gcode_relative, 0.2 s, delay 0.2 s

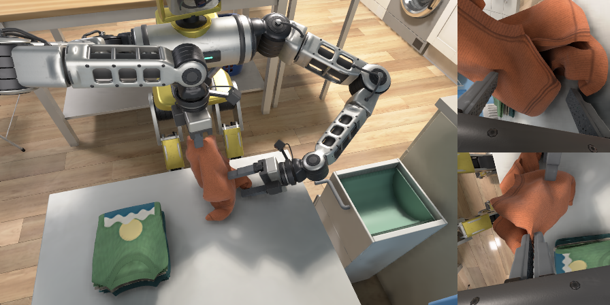R 301 -41 921, 0 0 -100, 100 8 0, 4. L 348 54 762, -19 -90 -38, 8 38 -92, 93. Base. Camera 748 -79 1439, -60 15 -79, 24 97 1

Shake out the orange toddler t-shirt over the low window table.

T1 G91 G1 X1.4 Y-1.4 Z5.9 A0.0 B0.0 C0.0 S5.2
T2 G91 G1 X0.1 Y0.2 Z2.1 A-2.1 B0.4 C0.4 S100.7
